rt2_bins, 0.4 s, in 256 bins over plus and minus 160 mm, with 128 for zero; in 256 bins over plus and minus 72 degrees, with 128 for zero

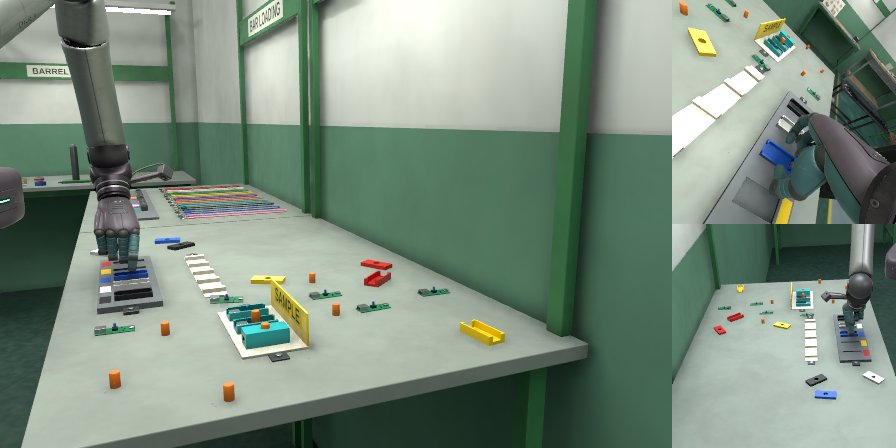R 206 357 25, -2 3 -100, 47 -88 -4, 22, tips 17 21 108, 17 72 108, 6 45 64, -10 43 57, -22 41 51. Base. Camera 644 -627 302, -5 98 -19, 100 5 -1

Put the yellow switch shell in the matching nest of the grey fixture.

0 196 101 153 127 127 170 182 128 128 128 128 128 128 128 128 132 128 126 132 128 127 130 128 128 128
